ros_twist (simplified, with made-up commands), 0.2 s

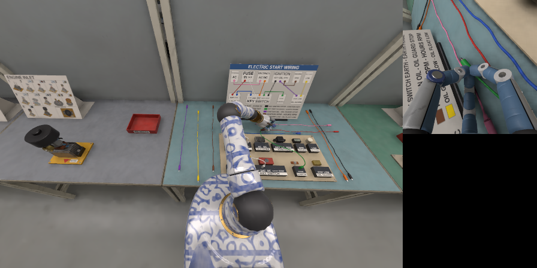R 613 -344 18, 14 -78 -61, -10 61 -79, 0, tips 0 -7 145, 7 3 144, -7 3 144. Base. Head 0 55. Camera 13 151 770, 57 0 -82, 0 -100 0

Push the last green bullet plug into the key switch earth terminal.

twist: {linear: {x: -0.004, y: 0.000, z: 0.132}, angular: {x: 0.00, y: 0.00, z: 0.00}}
gripper: {position: 0.000}
thumb: {thumb_x: 0.000, thumb_y: -0.048, thumb_z: 0.035}
index: {index_x: 0.000, index_y: 0.000, index_z: 0.000}
middle: {middle_x: 0.000, middle_y: 0.000, middle_z: 0.000}
cmd_vel: {linear: {x: 0.000, y: 0.000}, angular: {z: 0.00}}
head: {pan: 0.00, tilt: 0.00}
